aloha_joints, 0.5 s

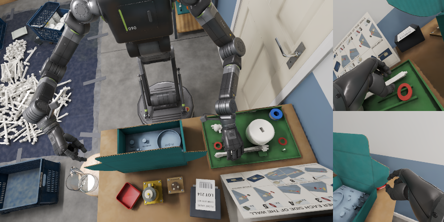R joints 36 48 -18 91 76 -56 18, 570 -280 1065, 16 60 -79, 98 3 21, 0, tips 19 56 118, 21 91 125, 5 36 73, -9 33 67, -20 34 62. L joints 31 37 -36 80 12 -40 42, 621 308 877, 36 1 -93, -93 -7 -36, 29, tips 15 -25 124, 21 -69 125, 4 -69 125, -12 -69 122, -28 -71 110. Torso joints 374. Base. Camera 790 110 1776, -43 -6 -90, 10 99 -11
[0.548, 0.644, -0.629, 1.405, 0.211, -0.690, 0.732, 0.30, 0.015, -0.025, 0.124, 0.021, -0.069, 0.125, 0.004, -0.069, 0.125, -0.012, -0.069, 0.122, -0.028, -0.071, 0.110, 0.632, 0.835, -0.318, 1.581, 1.334, -0.977, 0.316, 0.00, 0.019, 0.056, 0.118, 0.021, 0.091, 0.125, 0.005, 0.036, 0.073, -0.009, 0.033, 0.067, -0.020, 0.034, 0.062, 0.374, 0.000, 0.000, 0.000]

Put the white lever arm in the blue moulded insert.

[0.548, 0.645, -0.630, 1.404, 0.211, -0.690, 0.731, 0.14, 0.015, -0.031, 0.124, 0.021, -0.059, 0.125, 0.004, -0.060, 0.125, -0.012, -0.057, 0.122, -0.028, -0.060, 0.110, 0.632, 0.835, -0.318, 1.581, 1.334, -0.977, 0.316, 0.00, 0.019, 0.056, 0.117, 0.021, 0.092, 0.125, 0.005, 0.035, 0.073, -0.009, 0.032, 0.068, -0.018, 0.033, 0.063, 0.374, 0.000, 0.000, 0.000]
